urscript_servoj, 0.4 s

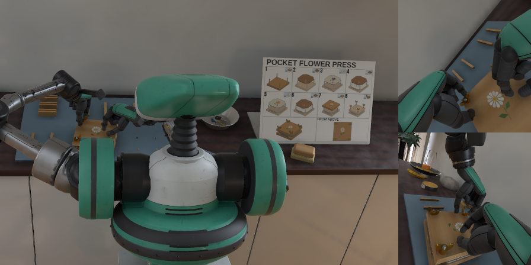R joints 39 -13 -26 100 -152 68 172, 544 162 71, 9 49 -87, 66 62 42, 0, tips 15 37 124, 16 58 125, 6 44 75, -10 40 66, -22 39 59. L joints 131 62 -120 104 82 -46 27, 605 241 72, -1 2 -100, -94 33 1, 17, tips 15 -25 125, 15 -69 125, 6 -43 74, -10 -40 66, -22 -39 60. Torso joints 129. Base. Camera -918 218 1184, 78 -19 -60, -15 -98 12
servoj([0.6776, -0.2248, -0.4611, 1.7528, -2.6552, 1.1946, 2.9978]) # right
rq_move(255) # right
set_thumb([0.015, 0.037, 0.124]) # right
set_index([0.016, 0.058, 0.125]) # right
set_middle([0.006, 0.044, 0.075]) # right
set_ring([-0.010, 0.040, 0.066]) # right
set_little([-0.022, 0.039, 0.059]) # right
servoj([2.2792, 1.0770, -2.0989, 1.8186, 1.4353, -0.7944, 0.4740]) # left
rq_move(211) # left
set_thumb([0.015, -0.025, 0.125]) # left
set_index([0.015, -0.069, 0.125]) # left
set_middle([0.006, -0.043, 0.074]) # left
set_ring([-0.010, -0.040, 0.066]) # left
set_little([-0.022, -0.039, 0.060]) # left
set_torso([0.129])
set_base([0.000, 0.000, 0.0000])

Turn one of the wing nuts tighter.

servoj([0.6712, -0.2224, -0.4625, 1.7331, -2.6553, 1.1811, 2.9875]) # right
rq_move(213) # right
set_thumb([0.011, 0.020, 0.127]) # right
set_middle([0.006, 0.044, 0.074]) # right
set_little([-0.021, 0.039, 0.059]) # right
servoj([2.2801, 1.0815, -2.0983, 1.8315, 1.4261, -0.7972, 0.4856]) # left
set_thumb([0.016, -0.024, 0.125]) # left
set_index([0.015, -0.069, 0.126]) # left
set_middle([0.006, -0.044, 0.074]) # left
set_little([-0.021, -0.039, 0.059]) # left
set_base([0.000, 0.000, 0.0003])
